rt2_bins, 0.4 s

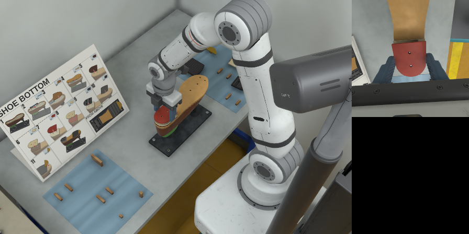R 456 51 190, 0 0 -100, -99 -13 0, 57. Base. Camera -173 576 1272, 44 -40 -80, -67 -74 1

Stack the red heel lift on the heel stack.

0 128 127 121 128 128 128 139 128 128 128
